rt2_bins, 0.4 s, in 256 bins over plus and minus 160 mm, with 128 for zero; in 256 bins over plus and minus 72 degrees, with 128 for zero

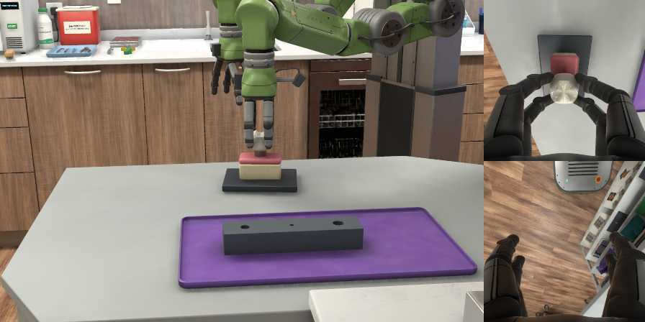R 357 -153 108, 0 0 -100, 0 100 0, 126, tips 18 -74 147, 18 74 147, -18 74 147, -18 -74 147. L 483 221 97, 0 0 -100, 53 85 0, 28, tips 19 21 145, 18 -23 146, -18 -20 145, -18 19 145. Base. Camera 1073 1292 449, -43 -85 -31, -89 46 -1

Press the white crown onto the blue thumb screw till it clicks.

0 128 128 128 128 128 128 0 128 128 128 128 128 128 128 128 128 128 128 128 128 128 135 128 128 129 187 129 136 129 128 117 130 128 118 130 128 138 130 128 128 128
